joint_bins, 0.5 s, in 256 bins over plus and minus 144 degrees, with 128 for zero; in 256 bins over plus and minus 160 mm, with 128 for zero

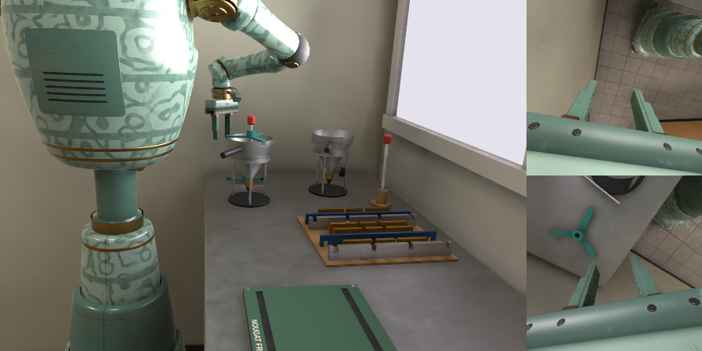R joints 63 40 -87 96 -141 95 -26, 423 -202 178, -2 -2 -100, -82 58 0, 46. L joints 82 46 -66 118 146 -139 -135, 379 200 437, 0 0 -100, -98 -18 0, 50. Torso joints 555. Base. Camera -1045 -413 473, 96 5 -28, 6 -100 3

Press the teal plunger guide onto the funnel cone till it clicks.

124 126 127 110 134 115 106 106 128 128 128 128 128 128 128 116 128 128 128 128
